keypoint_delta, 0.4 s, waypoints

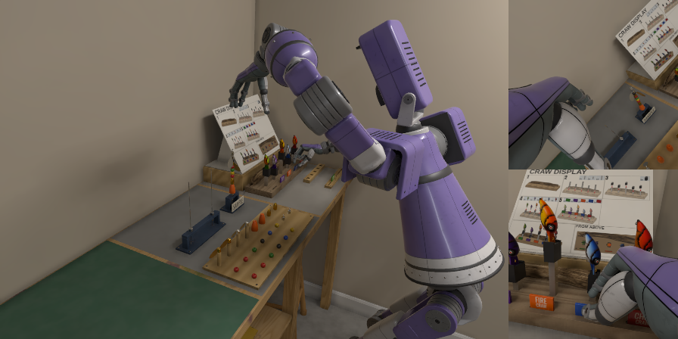R 226 650 1669, -58 76 -30, -76 -37 53, 5, tips 15 33 125, 15 61 125, 6 44 71, -10 40 65. L 1 248 1089, 0 100 0, 70 0 -71, 96, tips 15 12 123, 21 -106 124, 4 -106 125, -13 -107 122. Base. Camera 711, 1 38 92, 100 -3 0

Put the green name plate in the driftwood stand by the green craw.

R611490447534506475538517471t500500500i500499500m500500503r500500500 L500500500 B500500500
